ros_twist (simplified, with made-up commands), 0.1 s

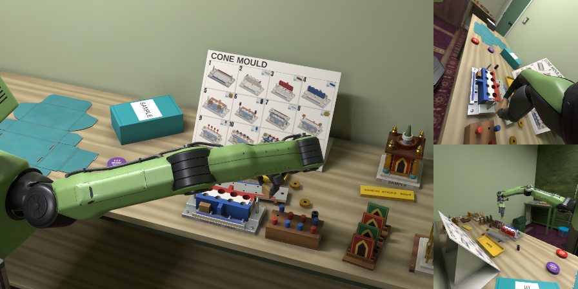R 479 -511 145, 15 8 -98, 38 92 14, 14, tips 15 26 124, 15 66 125, 6 45 63, -10 43 56. Base. Camera -717 -1021 1180, 72 39 -57, 49 -87 1

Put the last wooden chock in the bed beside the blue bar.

twist: {linear: {x: -0.048, y: 0.076, z: 0.025}, angular: {x: -0.06, y: 0.18, z: 0.67}}
gripper: {position: 0.000}
thumb: {thumb_x: 0.000, thumb_y: 0.000, thumb_z: 0.000}
index: {index_x: 0.000, index_y: 0.000, index_z: 0.000}
middle: {middle_x: 0.000, middle_y: 0.000, middle_z: 0.000}
ring: {ring_x: 0.000, ring_y: 0.000, ring_z: 0.000}
cmd_vel: {linear: {x: 0.000, y: 0.000}, angular: {z: 0.00}}
